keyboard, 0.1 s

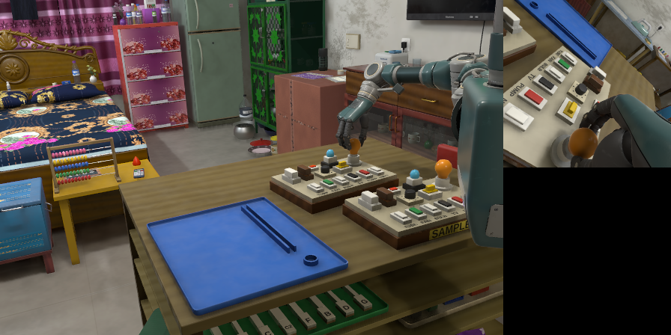R 289 419 1367, -2 100 -1, -88 -2 -48, 35, tips 16 22 124, 24 72 125, 6 72 125, -10 43 56, -22 42 51. Base. Camera 528, -2 33 94, 100 6 0

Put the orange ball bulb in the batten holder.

> x15
